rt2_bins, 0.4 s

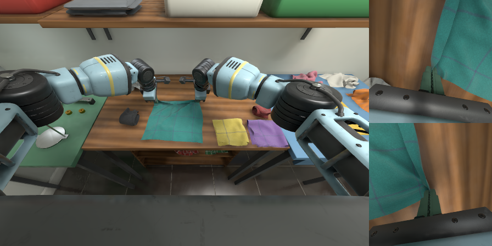R 686 -70 807, 28 2 -96, 96 0 28, 2. L 680 155 804, 24 -4 -97, -97 -2 -24, 2. Base. Head 0 54. Camera 197 0 1272, 58 0 -81, 0 -100 0

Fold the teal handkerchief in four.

0 123 125 134 132 124 128 255 128 128 135 126 121 128 255 128 128 128 128 128
